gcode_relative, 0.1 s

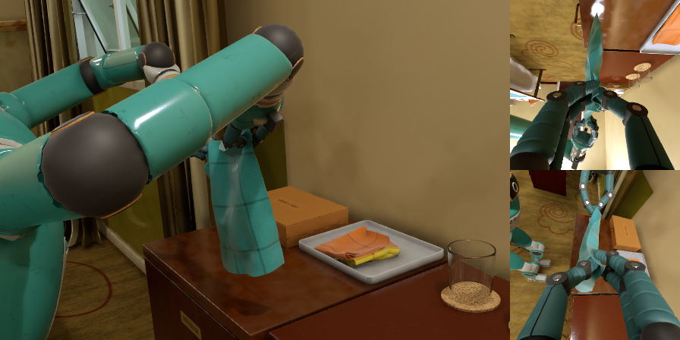R 411 -261 326, 19 76 -62, 95 2 32, 0, tips 0 -2 145, 12 6 147, -12 2 147. L 422 -79 280, 4 -71 -70, 100 2 3, 0, tips 0 8 146, 12 -3 146, -12 -4 148. Base. Camera -33 -1063 520, 48 84 -26, 86 -51 -7

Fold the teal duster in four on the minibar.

T1 G91 G1 X-0.4 Y-1.5 Z-1.3 A1.2 B1.4 C-1.7 S0.0
T2 G91 G1 X-0.6 Y-1.6 Z1.7 A1.2 B0.3 C0.1 S0.1
